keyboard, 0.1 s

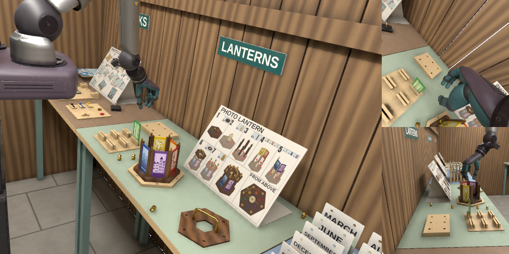R -126 430 1242, 3 100 5, 56 -6 82, 26, tips 15 26 124, 24 67 125, 6 67 125, -10 40 66, -21 39 60. Base. Camera 646, 6 37 93, 99 -16 0

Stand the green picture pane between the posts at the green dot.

> a6 f16 w13 e3
